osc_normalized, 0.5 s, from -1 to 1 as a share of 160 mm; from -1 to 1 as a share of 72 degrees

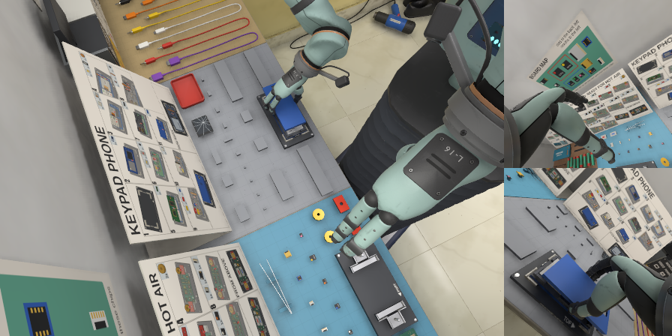R 257 -316 47, 0 0 -100, 94 -34 0, 51, tips 13 7 104, 17 71 105, 3 71 105. L 471 -28 462, 0 0 -100, -100 0 0, 81, tips 13 10 103, 18 -89 104, 3 -90 105. Base. Camera 614 -52 799, -23 -25 -94, -71 70 -1

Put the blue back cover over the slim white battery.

[0.020, 0.063, -0.038, 0.000, 0.000, 0.000, 0.09, 0.000, 0.000, 0.000, 0.000, 0.000, 0.000, 0.000, 0.000, 0.000, -0.002, 0.001, 0.001, 0.000, 0.000, 0.000, -1.00, 0.000, 0.000, 0.000, 0.000, 0.000, 0.000, 0.000, 0.000, 0.000, 0.000, 0.000, 0.000]
